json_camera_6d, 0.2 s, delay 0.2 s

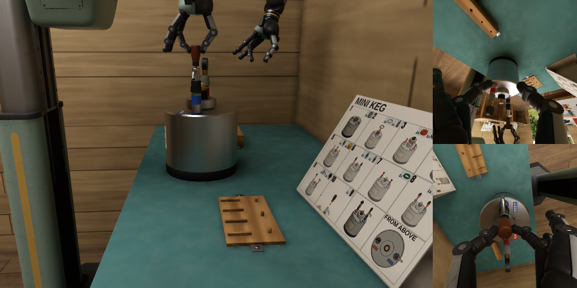R -57 -265 939, -3 96 29, -99 -5 9, 19, tips 0 -20 144, 23 77 145, 0 17 145, -23 78 145. L 157 -318 1260, -29 95 -8, 76 18 -62, 42, tips 0 31 145, 23 -102 129, 0 -29 147, -23 -101 131. Base. Camera 388, 0 -96 -28
{"right": {"position": [-0.057, -0.265, 0.939], "rotation": [-0.098, 0.282, -0.954, -0.995, -0.053, 0.086], "gripper": 0.019, "thumb": [0.000, -0.020, 0.144], "index": [0.023, 0.077, 0.145], "middle": [0.000, 0.017, 0.145], "ring": [-0.023, 0.078, 0.145]}, "left": {"position": [0.157, -0.318, 1.260], "rotation": [0.579, 0.244, 0.778, 0.762, 0.177, -0.623], "gripper": 0.042, "thumb": [0.000, 0.031, 0.145], "index": [0.023, -0.102, 0.129], "middle": [0.000, -0.029, 0.147], "ring": [-0.023, -0.101, 0.131]}, "base": [0.000, 0.000, 0.000]}

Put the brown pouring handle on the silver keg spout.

{"right": {"position": [-0.056, -0.260, 0.941], "rotation": [-0.286, 0.264, -0.921, -0.958, -0.095, 0.270], "gripper": 0.005, "thumb": [0.000, -0.005, 0.139], "index": [0.023, 0.077, 0.145], "middle": [0.000, -0.004, 0.136], "ring": [-0.023, 0.078, 0.145]}, "left": {"position": [0.158, -0.318, 1.260], "rotation": [0.579, 0.243, 0.778, 0.762, 0.178, -0.622], "gripper": 0.043, "thumb": [0.000, 0.031, 0.145], "index": [0.023, -0.102, 0.129], "middle": [0.000, -0.029, 0.147], "ring": [-0.023, -0.103, 0.129]}, "base": [0.000, 0.000, 0.000]}
